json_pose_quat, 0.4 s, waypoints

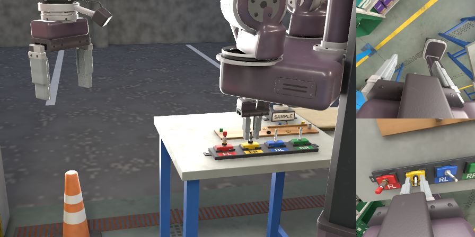R 221 -256 58, 0 -1 -100, -69 -73 1, 24. L 324 432 357, 0 0 -100, 0 -100 0, 94. Base. Camera -262 970 562, 50 -80 -33, -85 -53 1
{"right": {"position": [0.221, -0.256, 0.058], "rotation": [0.004, 0.929, -0.369, 0.004], "gripper": 0.024}, "left": {"position": [0.324, 0.432, 0.357], "rotation": [0.000, -1.000, 0.000, 0.001], "gripper": 0.094}, "base": [0.000, 0.000, 0.000]}

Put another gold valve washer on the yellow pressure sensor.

{"right": {"position": [0.207, -0.312, 0.096], "rotation": [0.002, 0.928, -0.373, 0.000]}, "left": {"position": [0.323, 0.434, 0.356], "rotation": [0.000, -1.000, 0.000, 0.000]}}
